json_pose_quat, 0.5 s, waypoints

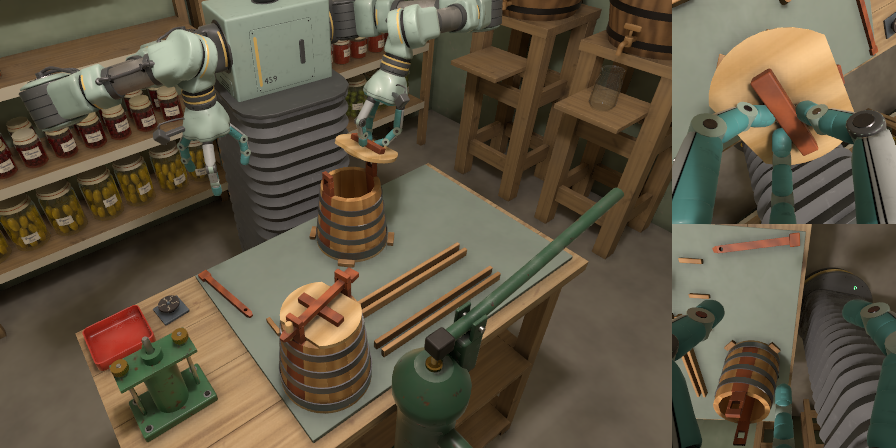R 380 -288 289, 0 0 -100, -94 34 0, 109, tips 0 -63 147, 54 31 147, -55 31 147. L 448 36 286, 5 -40 -92, 21 -89 40, 19, tips 0 20 146, 13 -10 144, -13 -10 144. Base. Camera 1245 -475 856, -67 35 -65, 49 87 -4
{"right": {"position": [0.380, -0.288, 0.289], "rotation": [0.001, -0.573, 0.820, 0.002], "gripper": 0.109, "thumb": [0.000, -0.063, 0.147], "index": [0.054, 0.031, 0.147], "middle": [-0.055, 0.031, 0.147]}, "left": {"position": [0.448, 0.036, 0.286], "rotation": [0.203, 0.973, 0.109, 0.004], "gripper": 0.019, "thumb": [0.000, 0.020, 0.146], "index": [0.013, -0.010, 0.144], "middle": [-0.013, -0.010, 0.144]}, "base": [0.000, 0.000, 0.000]}

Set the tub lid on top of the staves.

{"right": {"gripper": 0.110}, "left": {"position": [0.432, 0.005, 0.277], "rotation": [0.224, 0.973, 0.052, 0.011], "gripper": 0.005, "thumb": [0.000, 0.014, 0.143], "index": [0.010, -0.006, 0.143], "middle": [-0.011, -0.006, 0.143]}}
